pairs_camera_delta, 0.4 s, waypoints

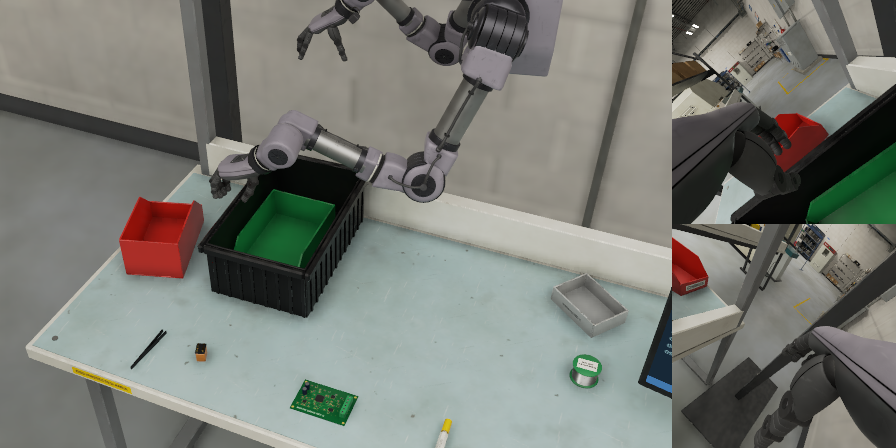R -36 -457 2255, 0 77 64, -99 -11 12, 96, tips 15 -12 123, 26 105 124, 5 106 125, -16 106 122, -40 102 103. L -233 -73 1937, -17 73 66, 89 40 -22, 34, tips 15 -23 124, 23 -71 125, 5 -71 125, -13 -71 122, -33 -72 110. Base. Camera 1370, 0 -77 -64

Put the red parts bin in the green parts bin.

R: position x=+0 y=+0 z=+0 rotation rx=-0.1 ry=+0.0 rz=-0.1 | L: position x=-108 y=+8 z=+17 rotation rx=+4.3 ry=-9.0 rz=+1.6 grip=+1 thumb thumb_x=+0 thumb_y=-1 thumb_z=+0 index index_x=+0 index_y=+0 index_z=+0 middle middle_x=+0 middle_y=+0 middle_z=+0 ring ring_x=+0 ring_y=+1 ring_z=+0 little little_x=+0 little_y=+0 little_z=+0 | base forward=+0 left=+0 turn_left=+0.0
